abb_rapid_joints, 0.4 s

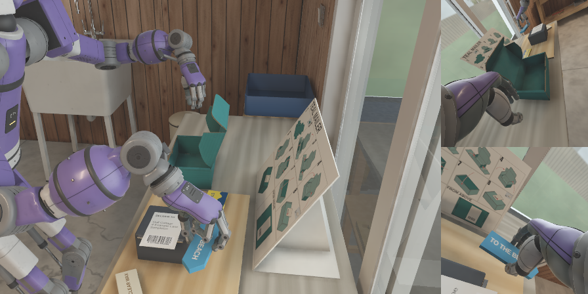R joints 57 29 -14 93 21 -82 22, 607 -290 123, 3 -1 -100, 99 -17 3, 40, tips 14 17 124, 23 72 125, 6 72 126, -10 43 56. L joints 43 63 -7 97 90 -78 -42, 468 357 157, 0 0 -100, -61 79 0, 29, tips 15 -25 124, 24 -69 125, 6 -69 125, -10 -40 66. Torso joints 448. Base. Camera 700 -872 646, -9 88 -47, 99 11 1
T_ROB_R: MoveAbsJ [57.5,29.3,-13.9,93.0,21.3,-82.3,22.2], vmax, fine, tool0;
T_ROB_R: g_MoveTo 39.6;
T_ROB_R: Set_thumb [13.9,17.3,124.2];
T_ROB_R: Set_index [23.2,72.1,125.2];
T_ROB_R: Set_middle [5.9,71.7,125.8];
T_ROB_R: Set_ring [-10.2,42.7,55.7];
T_ROB_L: MoveAbsJ [43.0,62.9,-6.7,96.7,89.9,-77.8,-42.1], vmax, fine, tool0;
T_ROB_L: g_MoveTo 28.5;
T_ROB_L: Set_thumb [14.6,-25.5,124.4];
T_ROB_L: Set_index [23.7,-68.8,125.2];
T_ROB_L: Set_middle [6.0,-69.2,125.0];
T_ROB_L: Set_ring [-10.1,-40.2,65.7];
Set_torso [448.3];
Set_base [0.0,0.0,0.0];

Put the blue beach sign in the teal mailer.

T_ROB_R: MoveAbsJ [53.1,23.5,-20.3,109.7,15.6,-92.9,29.6], vmax, fine, tool0;
T_ROB_R: g_MoveTo 24.9;
T_ROB_R: Set_thumb [15.0,39.1,119.4];
T_ROB_R: Set_index [22.5,62.7,123.4];
T_ROB_R: Set_middle [5.5,60.2,122.3];
T_ROB_R: Set_ring [-10.2,42.7,55.6];
T_ROB_L: g_MoveTo 29.1;
T_ROB_L: Set_thumb [14.7,-25.8,124.3];
T_ROB_L: Set_index [23.5,-69.2,125.3];
T_ROB_L: Set_middle [6.0,-69.5,125.0];
T_ROB_L: Set_ring [-10.1,-40.2,65.1];
Set_base [0.0,0.1,0.0];
